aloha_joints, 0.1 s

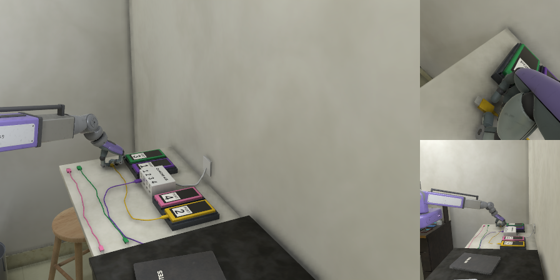R joints -36 76 128 -19 -49 38, 615 373 -2, -10 0 -100, 99 12 -10, 4, tips 18 33 104, 18 67 104, 6 36 87, -9 31 79, -18 32 70. Torso joints 704. Base. Camera 263 -1152 781, 42 82 -39, 89 -45 3
[-0.626, 1.326, 0.128, -0.332, -0.860, 0.668, 0.04, 0.018, 0.033, 0.104, 0.018, 0.067, 0.104, 0.006, 0.036, 0.087, -0.009, 0.031, 0.079, -0.018, 0.032, 0.070, 0.704, 0.000, 0.000, 0.000]

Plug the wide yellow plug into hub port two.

[-0.621, 1.319, 0.138, -0.296, -0.900, 0.642, 0.02, 0.018, 0.033, 0.104, 0.019, 0.064, 0.105, 0.006, 0.036, 0.087, -0.009, 0.030, 0.078, -0.018, 0.032, 0.071, 0.703, 0.000, 0.000, 0.000]
